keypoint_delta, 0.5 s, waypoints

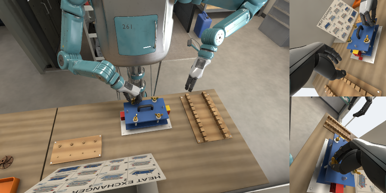R -49 608 448, 0 100 0, 99 0 -15, 11, tips 13 33 124, 24 58 125, 7 59 125. L 226 520 479, 0 100 -1, 43 1 90, 32, tips 15 -23 124, 24 -70 125, 7 -70 125. Base. Camera 733, 1 79 62, 100 -2 0

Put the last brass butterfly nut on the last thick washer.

R497481501481501504518501496t502490500i500512500m500511500 L500500500498500495502500503t500500500i500501500m500500500 B500500500
